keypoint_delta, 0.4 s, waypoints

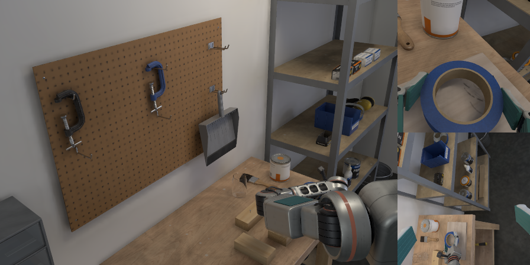R 926 525 1336, -5 73 68, 82 42 -40, 144. L 513 1104 1569, -11 58 81, 99 0 14, 108. Camera 1176, -2 44 90, 100 4 0

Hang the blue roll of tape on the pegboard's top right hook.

R500500500497498501504502498 L464342496472488514494452518
